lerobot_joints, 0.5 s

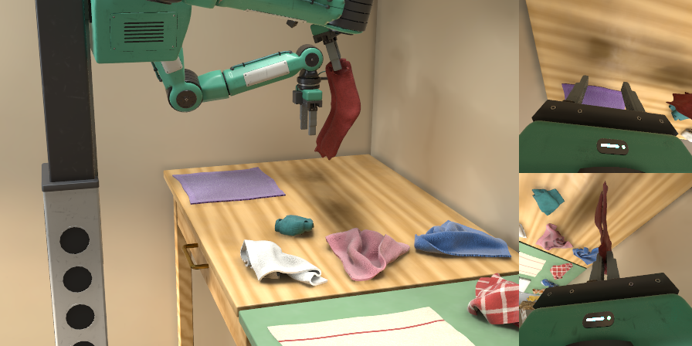R joints 78 -1 -85 85 60 -102 -61, 577 106 524, 27 -18 -94, 59 80 2, 6. L joints 18 17 -7 90 19 -106 8, 573 323 303, 0 0 -100, 0 -100 0, 64. Torso joints 885. Base. Camera -136 -1748 846, 25 92 -30, 97 -26 0
{"right_j1.pos": 77.9, "right_j2.pos": -0.8, "right_j3.pos": -85.3, "right_j4.pos": 84.9, "right_j5.pos": 60.0, "right_j6.pos": -102.2, "right_j7.pos": -61.1, "right_grip.pos": 6, "left_j1.pos": 18.4, "left_j2.pos": 16.7, "left_j3.pos": -7.5, "left_j4.pos": 90.3, "left_j5.pos": 18.9, "left_j6.pos": -106.0, "left_j7.pos": 7.8, "left_grip.pos": 58, "t1.pos": 885.1, "forward.pos": 0.0, "left.pos": 0.0, "turn_left.pos": 0.0}

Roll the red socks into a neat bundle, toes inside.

{"right_j1.pos": 81.0, "right_j2.pos": -1.3, "right_j3.pos": -85.8, "right_j4.pos": 82.3, "right_j5.pos": 60.7, "right_j6.pos": -102.4, "right_j7.pos": -69.7, "right_grip.pos": 5, "left_j1.pos": 18.4, "left_j2.pos": 16.7, "left_j3.pos": -7.5, "left_j4.pos": 90.3, "left_j5.pos": 18.9, "left_j6.pos": -106.0, "left_j7.pos": 7.8, "left_grip.pos": 58, "t1.pos": 885.1, "forward.pos": 0.0, "left.pos": -0.1, "turn_left.pos": 0.0}
